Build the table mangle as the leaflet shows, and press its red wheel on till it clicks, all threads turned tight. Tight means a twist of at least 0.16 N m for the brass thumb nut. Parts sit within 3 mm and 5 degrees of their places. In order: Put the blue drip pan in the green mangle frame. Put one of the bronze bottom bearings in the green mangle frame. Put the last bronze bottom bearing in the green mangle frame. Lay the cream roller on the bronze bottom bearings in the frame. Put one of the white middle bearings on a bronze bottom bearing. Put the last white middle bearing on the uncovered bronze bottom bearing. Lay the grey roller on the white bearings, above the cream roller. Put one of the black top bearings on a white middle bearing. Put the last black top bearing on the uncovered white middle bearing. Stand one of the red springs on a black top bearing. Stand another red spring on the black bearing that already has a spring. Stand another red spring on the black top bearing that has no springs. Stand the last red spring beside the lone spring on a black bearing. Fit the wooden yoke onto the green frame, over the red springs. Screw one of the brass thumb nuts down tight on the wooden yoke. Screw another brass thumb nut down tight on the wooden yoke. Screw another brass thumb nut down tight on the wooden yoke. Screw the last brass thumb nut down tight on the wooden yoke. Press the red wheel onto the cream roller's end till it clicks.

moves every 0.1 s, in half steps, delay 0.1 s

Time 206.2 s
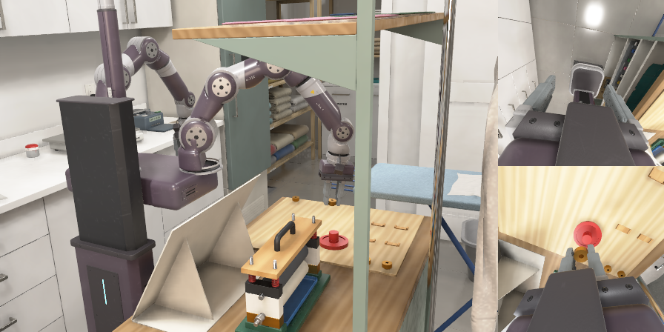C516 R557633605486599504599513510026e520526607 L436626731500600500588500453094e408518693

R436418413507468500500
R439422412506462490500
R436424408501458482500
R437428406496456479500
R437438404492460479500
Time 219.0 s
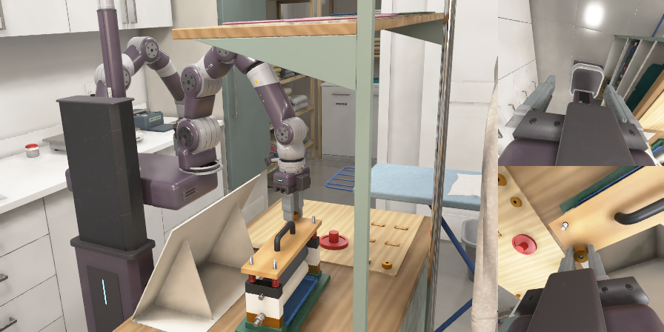C516 R525624556500600500426500433027e492512583 L436626731500600500588500453094e408518693

R498496496501610498500
R498496496501612498500
R497496498501612498500
R497496498500612500500
R497496498500612500500
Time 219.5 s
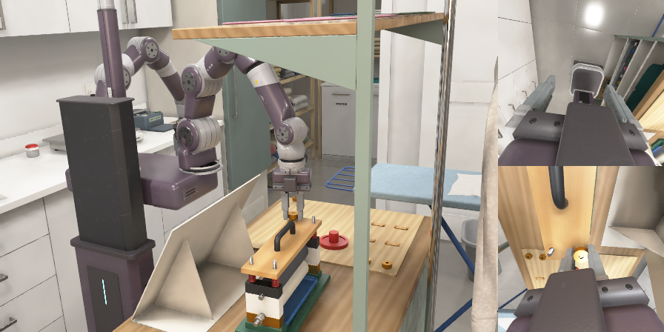C516 R526624556500600500405500531027e492512583 L437626731500600500588500453094e408518693

R497496498501612498500
R497496498501610498500
R497496498503612499500
R497496498502610501500
R497496498502610501500
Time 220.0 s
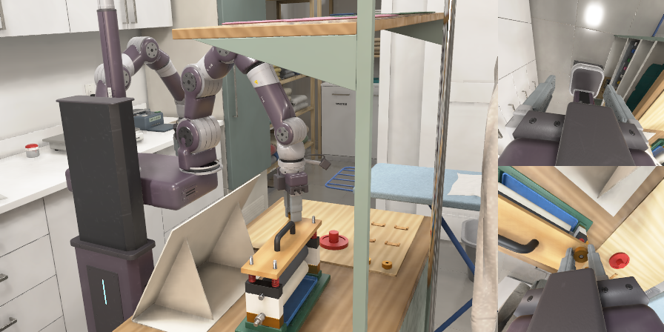C516 R526625556500600500479500598027e492512583 L437626731500600500588500453094e408518693

R497496498500604500500
R497496498500566500500
R497496498500524500510
hold
hold
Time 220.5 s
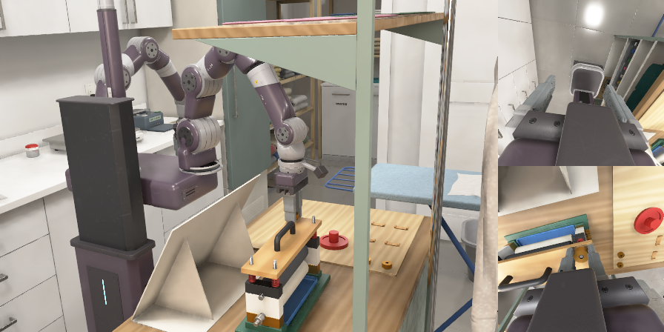C516 R526625556500600500548500588028e493512583 L436626731500600500588500453094e408518693

hold
R497498501500492500500
R497498501500454500500
R497498501500412500500
R497498501500392500500
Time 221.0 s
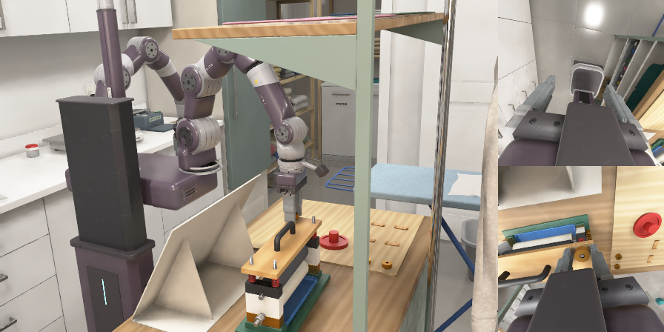C516 R525624556500600500534500594037e492512583 L436626731501600500588500453094e408518693

R497498501500388500500
R497498501498388499500
R497498501498390499500
R497498501500390500500
R498498499500388500500
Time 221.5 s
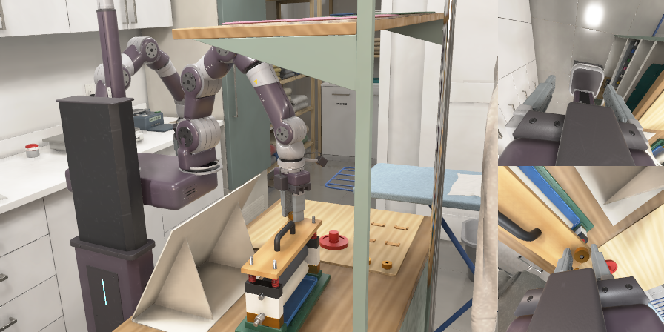C516 R525624556500600500437500578037e492512583 L436626731501600500588500453094e408518693

R498500499500390500500
R497500501500390500500
R497498501498388499500
R497496501498388499500
R497498501500390500500
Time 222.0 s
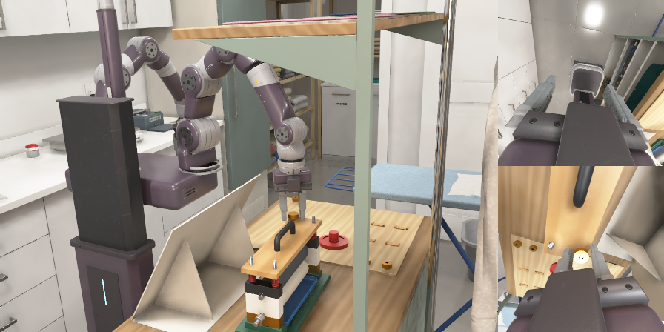C516 R525624556500600500401500484037e492512583 L436626731500600500588500453094e408518693

R498498499500390500500
R498498499498388499500
R497498501498390499500
R497498501498386499500
R497498501498386499500
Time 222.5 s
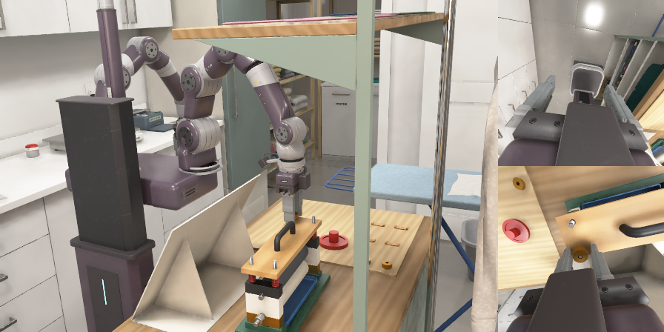C516 R525624556500600500463500407037e492512583 L436626731501600500588500453094e408518693

R497498501497390501500
R497498501497390501500
R500498500500388500500
R500498500500388500500
R497498501498388499500
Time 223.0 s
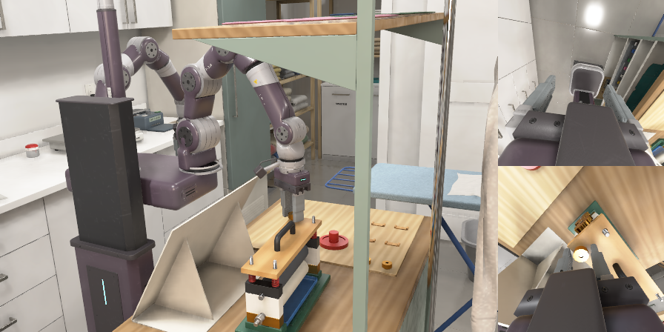C516 R525624556500600500562500422037e492512583 L436626731501600500588500453094e408518693

R497498501498388499500
R497498501498388499500
R497498501498388499500
R497498501498388499500
R498498499500394500500
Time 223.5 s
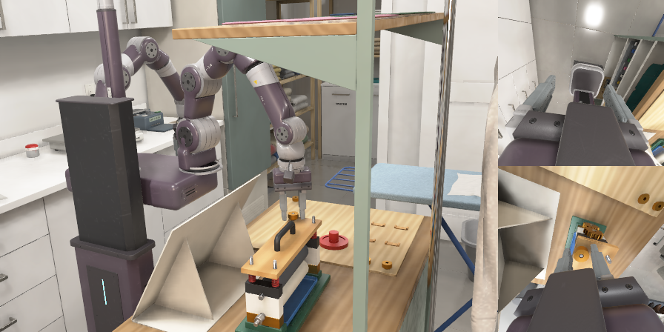C516 R525624556500600500599500514037e492512583 L436626731501600500588500453094e408518693

R498498499500436500500
R498498499500476500500
R497498501
R497498501500502500463
hold
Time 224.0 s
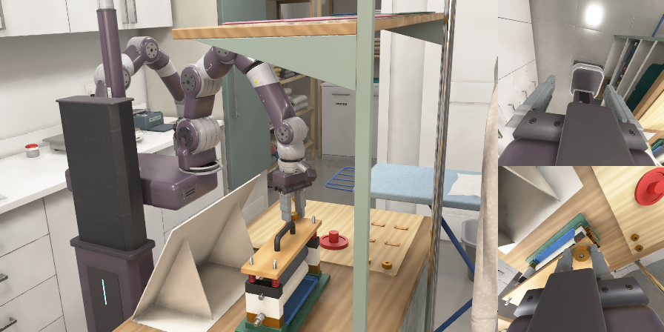C516 R526624556500600500579500561037e492512583 L436626731501600500588500453094e408518693

R496498500500500500500
hold
hold
hold
R496498500500546500500
R496498500500594500500
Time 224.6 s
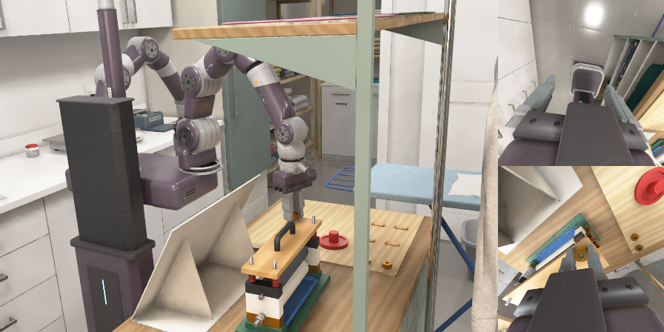C516 R526624556500600500582500558025e492512583 L436626731500600500588500453094e408518694

R496498500500612500500
R497498501502612501500
R497498501502612501500
R497498501501612498500
R497498501503612499500
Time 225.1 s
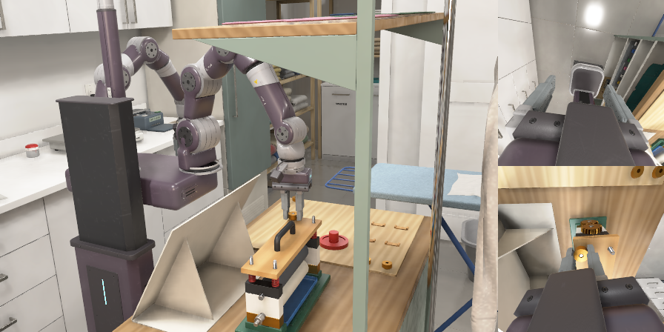C516 R525624556500600500591500460025e492512583 L436626731501600500588500453094e408518694

R498498499503612499500
R498498499502612501500
R498498499502612501500
R498498499503612499500
R498498499503612499500
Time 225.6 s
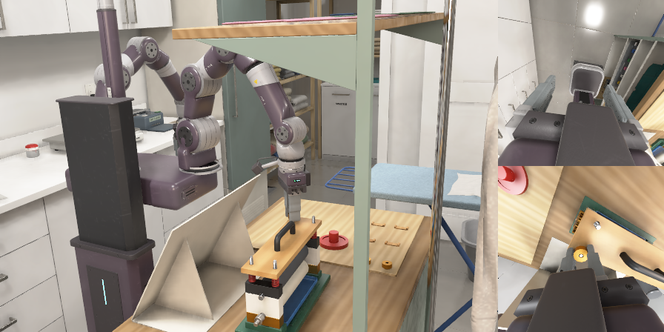C516 R525624556500600500511500401025e492512583 L436626731501600500588500453094e408518693

R499498497503610499500
R499498497503612499500
R499498497501614498500
R499498497501610498500
R499498497501612498500
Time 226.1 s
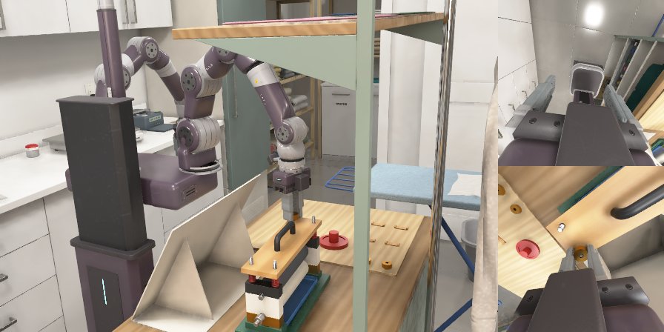C516 R525624557499600500419499441025e492512583 L436626731501600500588500453094e408518694

R498498496501612498500
R498498496501612498500
R498498496501612498500
R498498496501612498500
R496498495501610498500
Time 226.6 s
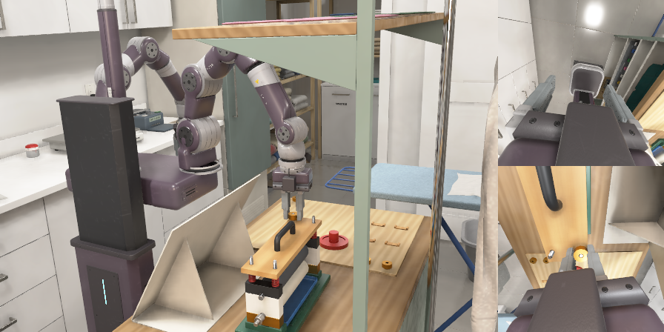C516 R526624557499600500408499540025e493512583 L437627731500600500588500453094e408518693

R496498495501612498500
R496496495501612498500
R495496497501612498500
R495496497501612498500
R495496497500612500500
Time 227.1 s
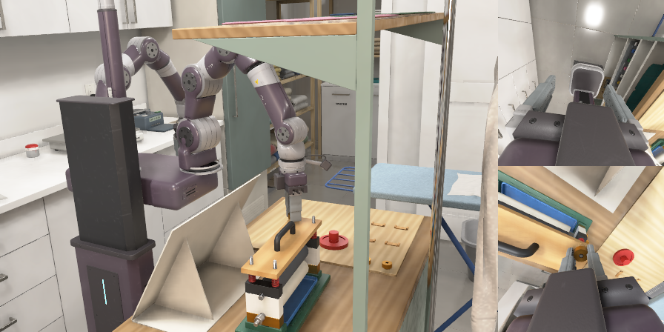C516 R526624556500600500489500599025e492512583 L437626731500600500588500453094e408518693

R495496497502604501500
R494496499503566499500
R494496499500524500512
hold
hold
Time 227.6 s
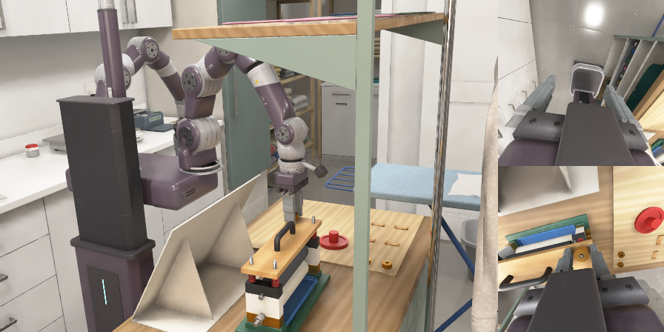C516 R525624556500600499548501588037e492512583 L437626731500600500588500453094e408518693

hold
R500500500501492498500
R500500500501452498500
R497498501500412500500
R497498501499392502500
